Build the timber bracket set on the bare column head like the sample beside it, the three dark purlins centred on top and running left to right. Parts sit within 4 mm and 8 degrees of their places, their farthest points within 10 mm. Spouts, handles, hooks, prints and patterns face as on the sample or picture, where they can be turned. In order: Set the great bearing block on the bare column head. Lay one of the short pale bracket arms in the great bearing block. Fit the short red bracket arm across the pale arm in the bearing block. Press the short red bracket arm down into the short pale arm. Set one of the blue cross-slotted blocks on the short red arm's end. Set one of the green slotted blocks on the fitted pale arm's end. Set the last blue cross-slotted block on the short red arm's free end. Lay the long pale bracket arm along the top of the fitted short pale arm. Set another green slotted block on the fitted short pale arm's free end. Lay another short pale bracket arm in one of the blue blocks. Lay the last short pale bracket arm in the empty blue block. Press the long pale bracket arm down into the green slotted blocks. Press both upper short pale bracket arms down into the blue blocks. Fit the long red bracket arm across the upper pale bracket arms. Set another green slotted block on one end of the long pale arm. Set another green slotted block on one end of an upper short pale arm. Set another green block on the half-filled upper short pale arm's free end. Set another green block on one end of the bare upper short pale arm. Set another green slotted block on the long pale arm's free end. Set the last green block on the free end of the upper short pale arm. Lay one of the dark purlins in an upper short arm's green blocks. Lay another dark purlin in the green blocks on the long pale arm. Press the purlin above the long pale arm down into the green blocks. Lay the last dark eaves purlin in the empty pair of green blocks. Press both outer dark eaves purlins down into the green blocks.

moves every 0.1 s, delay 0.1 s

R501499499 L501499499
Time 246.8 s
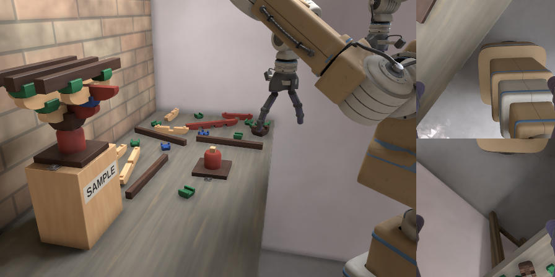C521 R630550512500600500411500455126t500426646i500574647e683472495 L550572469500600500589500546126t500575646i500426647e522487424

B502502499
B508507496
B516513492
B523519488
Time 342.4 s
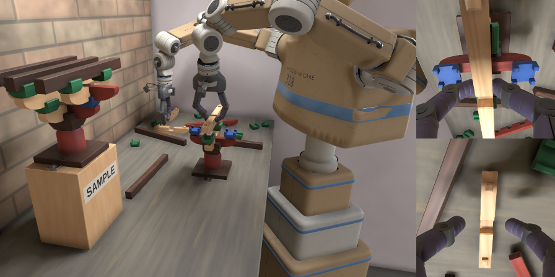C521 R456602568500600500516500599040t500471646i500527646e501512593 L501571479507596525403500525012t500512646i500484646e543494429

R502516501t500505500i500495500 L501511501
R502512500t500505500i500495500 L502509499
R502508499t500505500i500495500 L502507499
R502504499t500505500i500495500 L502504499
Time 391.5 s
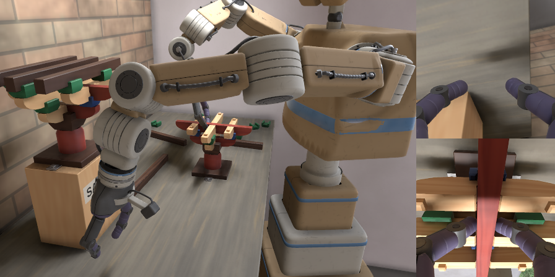C521 R497578487530595494523499597017t500483645i500517646e517496531 L451596375476596510460500408037t500528645i500475645e523516373

R502494501t500492501 L521470545501500503500t500487497i500519495
R501489501t500496501 L521472547502500503500t500499500i500501500
R500487502500500501500 L522475548502499503500t500502501
R498486502501500503500 L522477549502499504500e504489500
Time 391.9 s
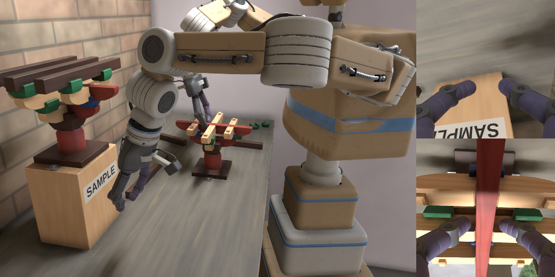C521 R497576487530595494523499597031t500476646i500523646e518495531 L459584392471595512460499408022t500521644i500483644e529510366

R492488504501500506500 L523479550503500504500e502488503
R486490505502500509500 L524481550503500504500
R480494506502501512500 L523483550503499505500
R477496507502501513500 L523484550503499505500
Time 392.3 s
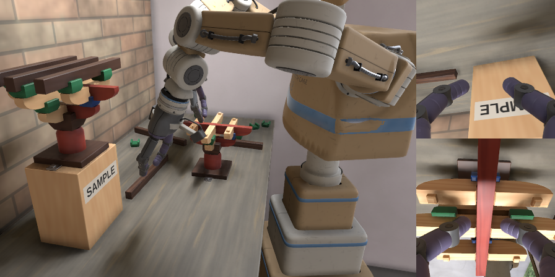C521 R493572488522597496523499597031t500476646i500523646e520491530 L468575413465593514461499408035t500526646i500475646e531505366

R478499508502500513500 L523485550503500505500
R480502507502500512500 L523487551503500505500e489486525
R484507505502500510500 L523489553503500505500e490478533
R490510504501500507500 L523490552502499505500e490478538
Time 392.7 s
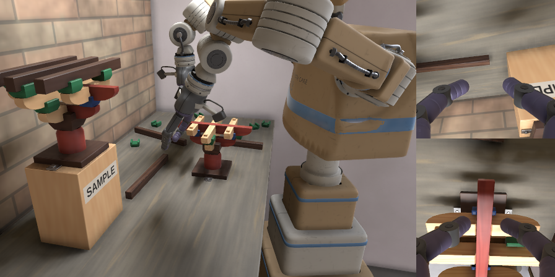C521 R483572490504600499523500597031t500476646i500523646e521490530 L477569434457589517462499407035t500526646i500475646e527500374

R496511503501500504500 L522492551502499504500e489484543
R499510502 L522493553502500504500e491485548
R500508501 L521496554502500504500e496481554
R501504501 L518498553502499504500e500484555
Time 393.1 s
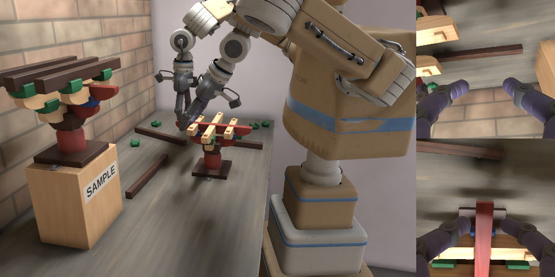C521 R479576491498600501523499597031t500476646i500523646e520492530 L486566456451585519463499407035t500526646i500475646e524491393

L515501553502499503500e500493556
L511505552e499502552
L505507544501500501500
L500509534
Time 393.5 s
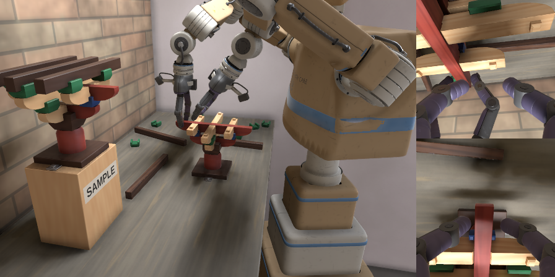C521 R479578491498600501524499597031t500476646i500523646e519492530 L492567478447582520464500407035t500526646i500475646e524486417

R501499500 L497508519
L495505509
L497502502
L500500500
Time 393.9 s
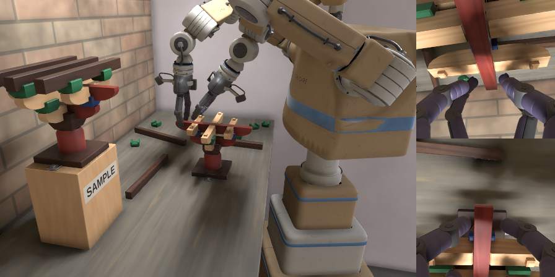C521 R479578492498600501524500597031t500476646i500523646e519492530 L491570488447582520465500407035t500526646i500475646e524490427

hold
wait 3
R501499499 L500499499
L499499499
R501499499 L500499499
